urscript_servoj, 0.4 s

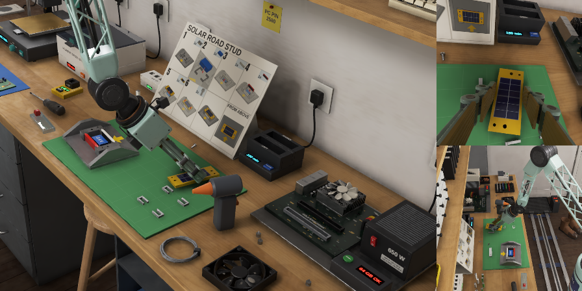R joints 46 44 123 150 29 -2, 667 -538 45, 59 -25 -77, -24 -96 13, 57. Torso joints 155. Base. Camera -215 -1616 977, 57 63 -52, 76 -65 5
servoj([0.7996, 0.7757, 2.1533, 2.6111, 0.5015, -0.0416])
rq_move(172)
set_torso([0.155])
set_base([0.000, 0.000, 0.0000])

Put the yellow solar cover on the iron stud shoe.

servoj([0.8224, 0.7295, 2.1761, 2.4580, 0.5193, 0.0125])
rq_move(186)
